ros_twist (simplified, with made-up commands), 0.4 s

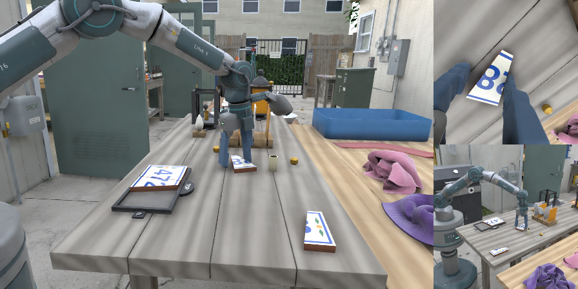R 630 407 21, 14 7 -99, 87 47 16, 65. Base. Camera 586 -411 310, -5 96 -29, 100 5 0

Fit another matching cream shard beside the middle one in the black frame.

twist: {linear: {x: -0.002, y: 0.000, z: 0.000}, angular: {x: 0.01, y: -0.01, z: 0.00}}
gripper: {position: 0.028}
cmd_vel: {linear: {x: 0.000, y: 0.000}, angular: {z: 0.000}}
